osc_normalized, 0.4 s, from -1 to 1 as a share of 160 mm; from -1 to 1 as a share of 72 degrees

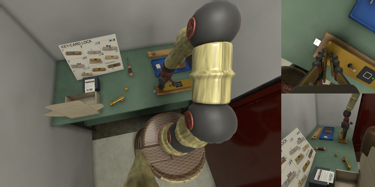R 419 -56 74, 0 0 -100, 57 -82 0, 7. Base. Camera 33 181 943, 38 -7 -92, -17 -99 0

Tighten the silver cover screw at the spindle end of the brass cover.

[-0.007, 0.020, -0.001, -0.001, 0.000, -0.433, 0.93, 0.000, 0.000, 0.000]
